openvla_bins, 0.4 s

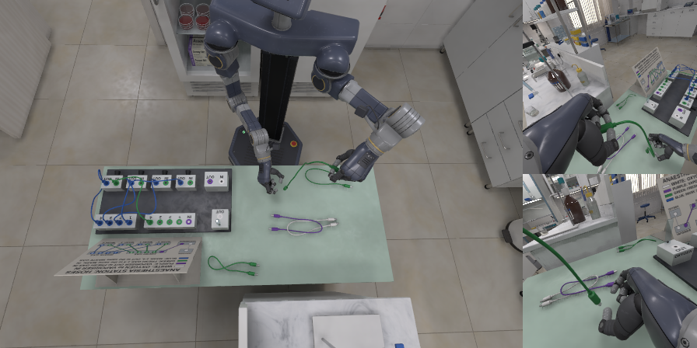R 80 59 1200, 66 59 47, -48 81 -33, 16, tips 17 25 106, 17 69 108, 6 43 74, -10 40 66, -22 39 60. L 214 -13 827, -40 16 90, 43 -83 34, 2, tips 18 -34 106, 19 -57 107, 6 -45 63, -10 -43 56, -22 -42 51. Base. Camera 1963, 4 -36 -93

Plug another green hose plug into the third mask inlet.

128 128 128 128 128 128 42 128 128 128 128 128 128 128 128 128 128 128 128 128 128 128 127 129 165 128 128 128 0 127 128 128 128 128 128 128 128 128 128 128 128 128 128 128 128 128 128
